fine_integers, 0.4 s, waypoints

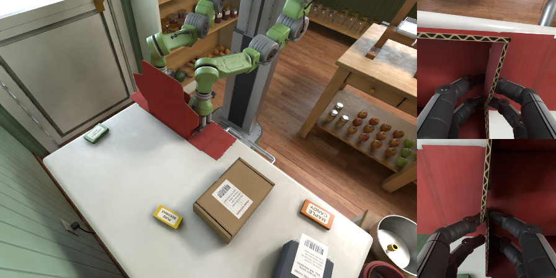R 574 -110 923, 24 0 -97, 0 100 0, 4, tips 18 -9 146, 18 11 147, -18 9 145, -18 -10 144. L 559 108 913, 19 0 -98, 1 100 0, 0, tips 18 5 145, 18 -7 146, -18 -5 143, -18 7 144. Base. Camera 1011 468 1623, -49 -32 -81, -61 79 5
57447,-11048,92276,-24,29027,-2,375,1783,-851,14568,1842,1124,14658,-1842,900,14471,-1842,-960,14448,55910,10830,91321,142,29474,48,0,1796,484,14529,1842,-707,14556,-1842,-512,14342,-1842,661,14410,0,0,0

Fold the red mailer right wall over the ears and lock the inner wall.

55918,-14552,98242,489,31275,2051,4308,1885,-2890,14675,1842,2986,14632,-1842,2953,14635,-1842,-3161,14636,55706,10750,90052,178,29688,31,0,1883,-2616,12282,1842,3672,10995,-1842,3532,11116,-1842,-3700,11068,-8,3,3
